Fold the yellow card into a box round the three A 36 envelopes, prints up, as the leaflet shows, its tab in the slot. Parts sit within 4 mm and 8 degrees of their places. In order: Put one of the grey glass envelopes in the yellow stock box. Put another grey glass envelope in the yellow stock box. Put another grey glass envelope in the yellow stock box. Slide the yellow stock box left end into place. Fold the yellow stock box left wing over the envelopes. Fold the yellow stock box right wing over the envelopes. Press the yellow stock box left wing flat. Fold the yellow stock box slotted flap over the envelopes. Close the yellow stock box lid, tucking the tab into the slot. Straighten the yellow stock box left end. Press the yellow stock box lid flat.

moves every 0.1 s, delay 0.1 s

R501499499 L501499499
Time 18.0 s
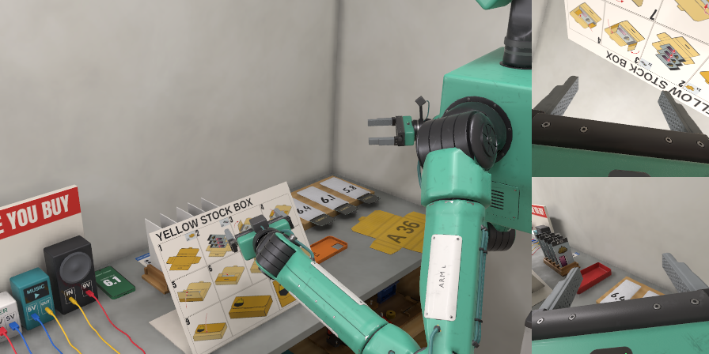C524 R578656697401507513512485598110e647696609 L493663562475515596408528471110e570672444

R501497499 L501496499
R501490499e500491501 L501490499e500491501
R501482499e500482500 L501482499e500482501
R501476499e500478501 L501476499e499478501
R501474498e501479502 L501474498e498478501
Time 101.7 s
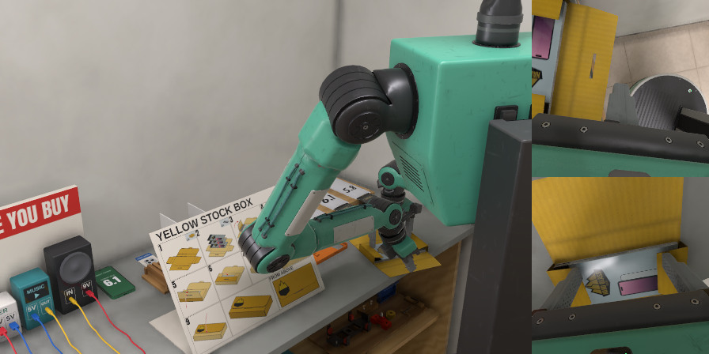C524 R591727652501600501593498536110e663666593 L599725611545586522537504407000e501668542

L500518501514500503500
L500517502517501504500
L499510503516501503500
L498503504512500502500
L497497504508500501500
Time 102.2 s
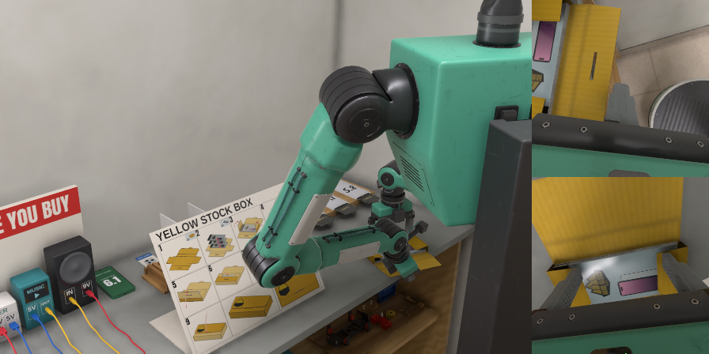C524 R591727652502600501593498536110e662666593 L599732612540581543535530411000e503671534

L498493503504500501500
L496491501
L494490499
L491491499501500500500
L490491499502500501500
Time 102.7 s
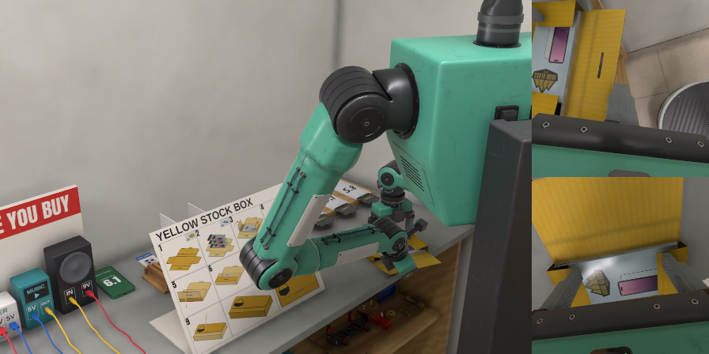C524 R590727652502600501593498536109e662666593 L596728613540579547534534413000e500670532

R500503498499499500500 L489491499504500502500
L490490499506500502500
L490490500508500503500
L492489501508500503500
L493489504507500502500
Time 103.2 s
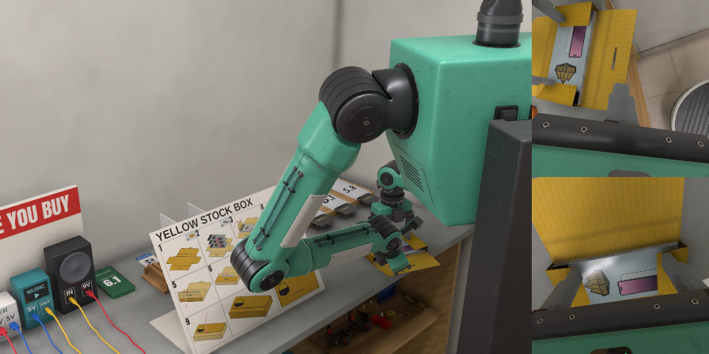C524 R590727652502600501593498536109e662666594 L591723613536575555532545417000e496669527

L494489507505500502500
L495490511
L495492514
L495496515498500499500
L495499515495500498500
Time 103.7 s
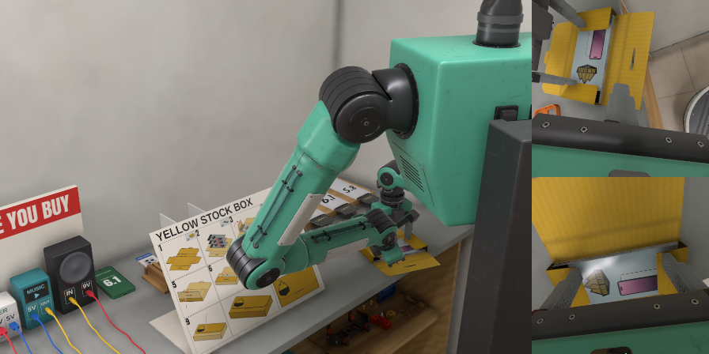C524 R590727652502600501593498536110e662666594 L587719619535574557532548418000e494668531

L496502514492500497500
L496504512490500496500
L496505511488500496500
L496504510487500496500
L497502509486500495500
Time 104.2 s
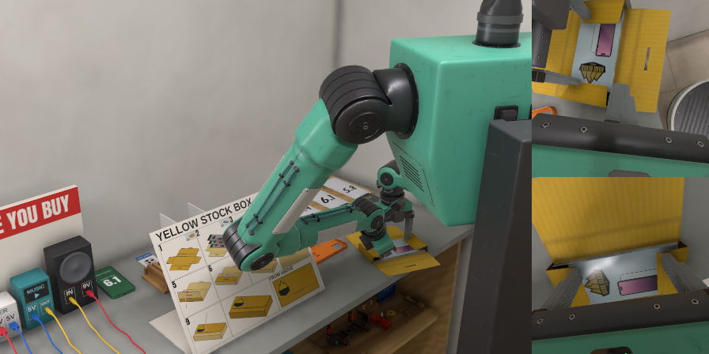C524 R590727652502600501593498536110e662666594 L584721626541581542535529411000e491663543

L498501508485500495500
L498501506486500495500
L498502505487500495500
L499503503489500496500
L500503502491500497500
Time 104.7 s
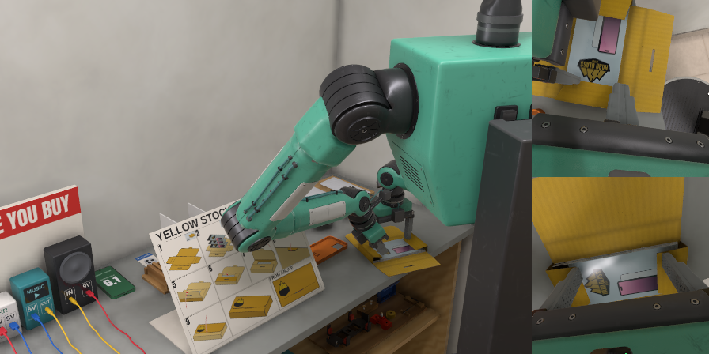C524 R590727652502600501593498536110e662666594 L583722630550584520537501407000e491659553

L500503500494500498500
L500503500497500499500
hold
hold
hold
L500495499502501501500
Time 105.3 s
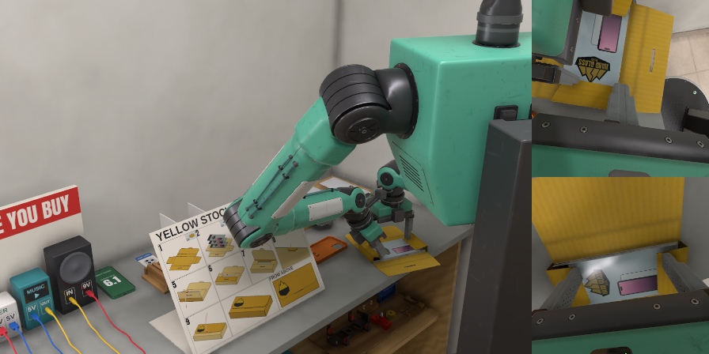C524 R590727652502600501593498536110e662666594 L583724630552584517537496407000e492659554

L501490497504501502500
L510491487510501503500
L520495475515501505500
L528500468517500506500
L531505466518500506500
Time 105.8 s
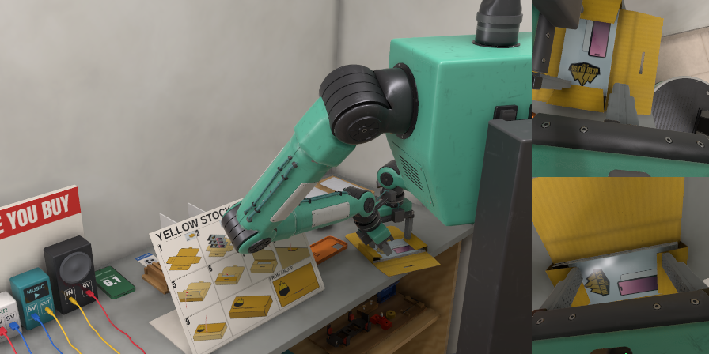C524 R590727652502600501593498536110e662666594 L589720623546583530535515407000e493663546

L529513470518500506500
L524519478517500506500
L515524489516500505500
L506525498516500505500
L500519504513500504500
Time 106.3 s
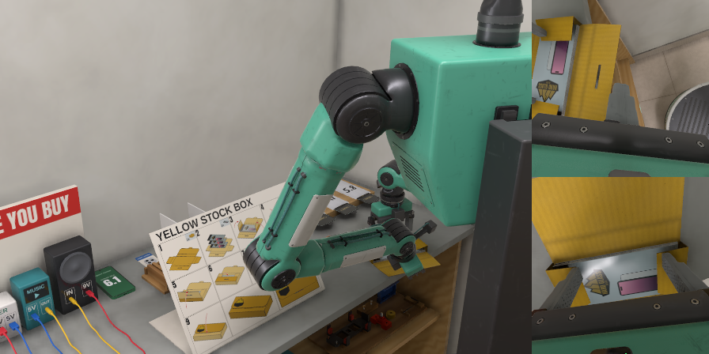C524 R590727652502600501593498536109e662666594 L602732612536573558531549418000e506674529

L497511507510500503500
L496504508
L497500507502500501500
L498494505
L499489502
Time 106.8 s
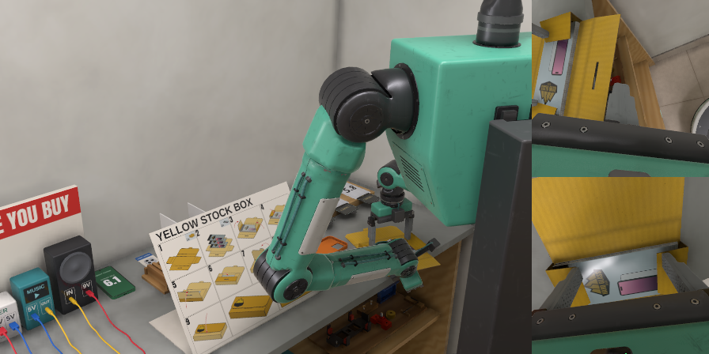C524 R590727652502600501593498536110e662666594 L600734616534569564529557423000e509675527

L497487500499500500500
L493486500498500499500
L489485501498500499500
L486485502498500499500
R501503498 L483486503498500500500
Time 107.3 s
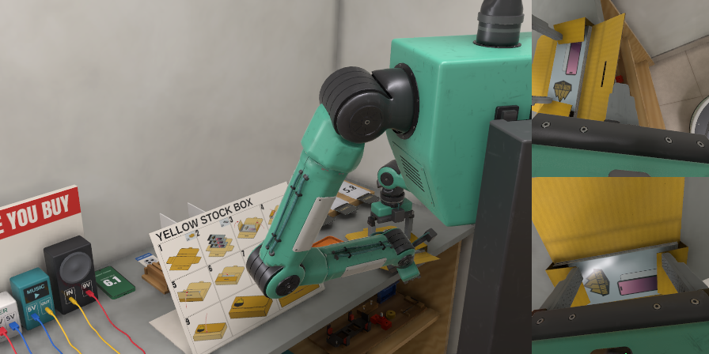C524 R590727652502600501593498536109e662666594 L596726616535570562529554421000e502672529

L482486504498500500500
L483487505498499499500
L485489506498499499500
L489491505498500500500e487491511
L492494504498500500500
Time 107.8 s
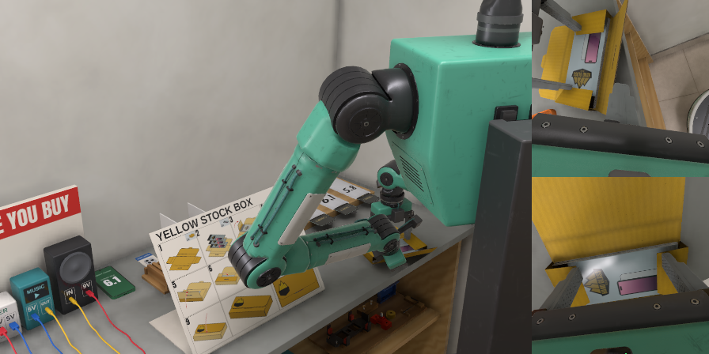C524 R590727652502600501593498536109e662666594 L588721618536572559530551420000e493667532

L497496503
L499498500
hold
hold
hold
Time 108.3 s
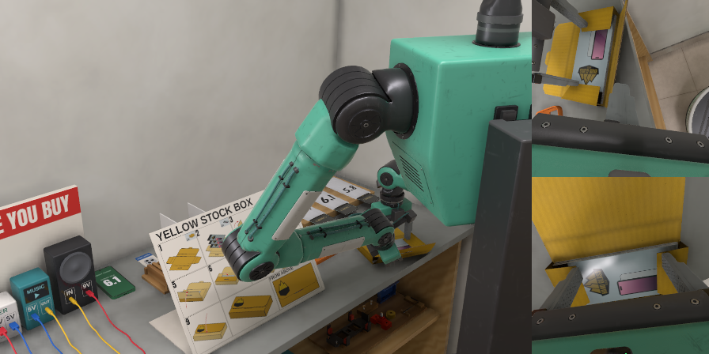C524 R590727652502600501593498536109e662666594 L587719619536573558530550419000e492666533

L497498507497500499500
R501504498500499500500 L495498514494501498500
L494501516492501497500
L495504514490500497500
L496505513488500497500
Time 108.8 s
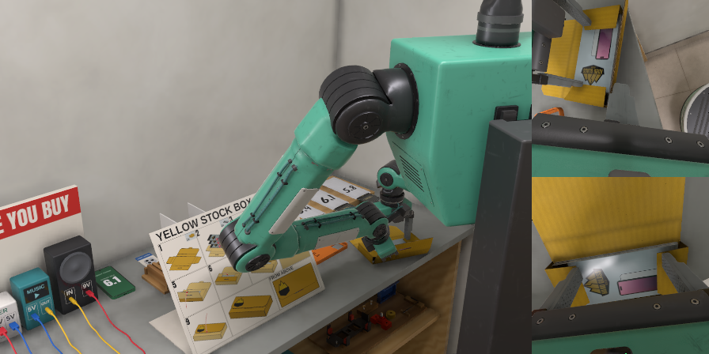C524 R590727652502600502593498536109e662666594 L585719624539577551531541414000e489662542

L496508512486500496500
L497503511486500495500
L497501509485500495500
L498501507485500496500
L498503507487499497500
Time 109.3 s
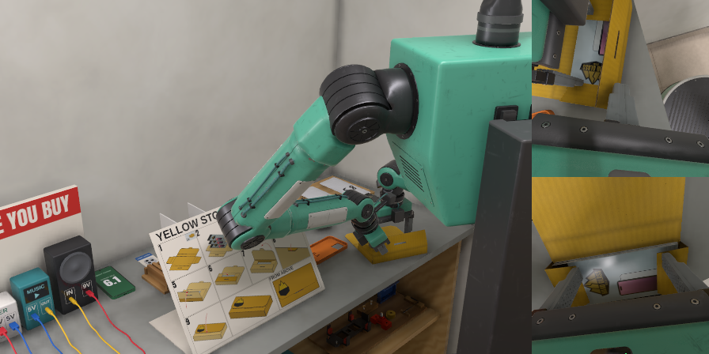C524 R590727652502600502593498536109e662666594 L583721629547583530534514407000e488656555

L498505506489499497500
L498505505491500497500
L499505503495500498500
L499505502498500500500
L500504501
